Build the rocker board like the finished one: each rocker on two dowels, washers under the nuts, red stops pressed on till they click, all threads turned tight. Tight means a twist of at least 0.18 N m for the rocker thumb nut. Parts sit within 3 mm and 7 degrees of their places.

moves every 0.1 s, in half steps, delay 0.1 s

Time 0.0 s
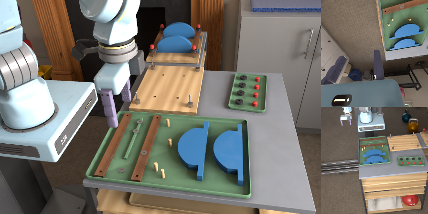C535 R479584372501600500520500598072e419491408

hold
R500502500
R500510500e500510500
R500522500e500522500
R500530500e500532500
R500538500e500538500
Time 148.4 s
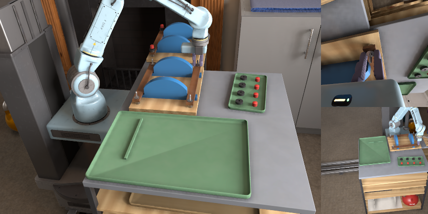C535 R533653538501600501598500481017e460565536

R500500500502500500507
hold
hold
hold
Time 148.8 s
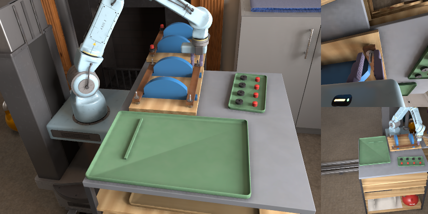C535 R533653538500600502598500481025e460565536

hold
R502476500
R502456498500498500510
R505454495
R510466489498496500500
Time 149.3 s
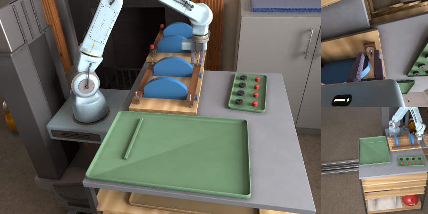C535 R533648538501600502598500482027e459564535

R521484469498484500500
R530502446500470500500
R541514425500460500500
R549516414500454500500
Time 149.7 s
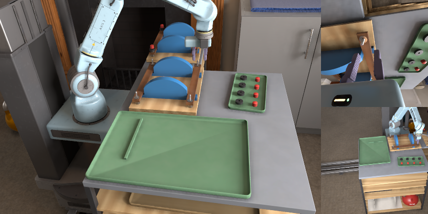C535 R537644531500600501600500494035e461565532

R552518408500452500500
R552518408500452500500
R552518408500450500500
R552520406498450500500
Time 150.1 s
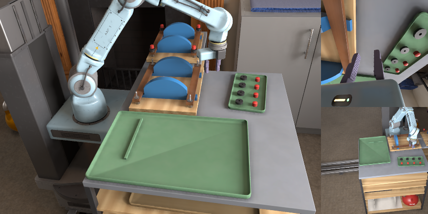C535 R548648511500600501596500529035e472571522

R550518408498452498500
R549518410500452498500
R546516418500454500500
R540516429500460500500
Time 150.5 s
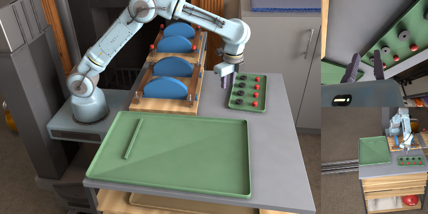C535 R560652491500600501578500562035e483581509

R527518453500474500500
R514522476498488498500
R505514495
R500504498500500500500
